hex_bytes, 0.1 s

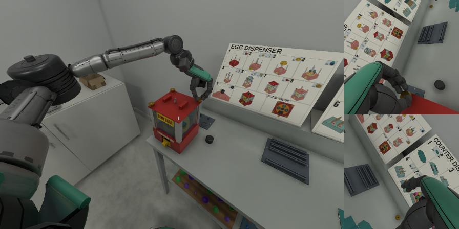R 569 221 97, -1 100 0, 16 0 99, 96, tips 15 -12 123, 24 106 124, 6 106 126, -10 41 66, -22 39 60. L 100 279 432, 0 100 2, -99 0 -13, 11, tips 21 -34 123, 23 -59 124, 6 -61 124, -10 -41 61, -21 -40 55. Base. Head 25 34. Camera 1309, -3 65 76, 100 5 0

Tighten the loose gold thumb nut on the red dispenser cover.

8008008008008008000128008008008008008008008008008008008008008008008068018027F57FCA7FFFF8047F27FF80080080080080F7FC7FF7F37F3800800800800800800800800
